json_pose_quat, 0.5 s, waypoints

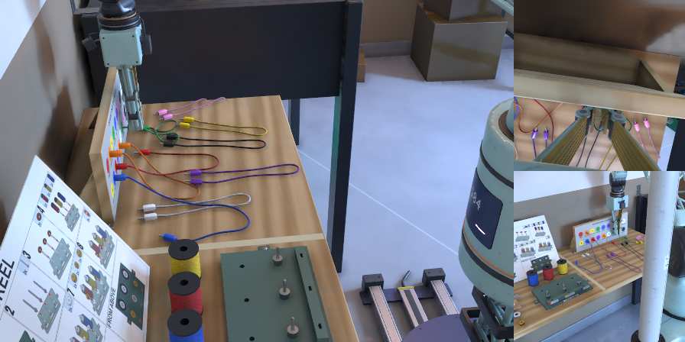R 843 -390 74, -1 0 -100, 2 -100 0, 11. Base. Camera 649 902 766, -6 -83 -56, -100 9 -2
{"arm": {"position": [0.843, -0.390, 0.074], "rotation": [0.001, 1.000, 0.011, -0.003], "gripper": 0.011}, "base": [0.000, 0.000, 0.000]}

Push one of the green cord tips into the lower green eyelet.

{"arm": {"position": [0.850, -0.389, 0.074], "rotation": [0.002, 1.000, 0.012, 0.000], "gripper": 0.006}}
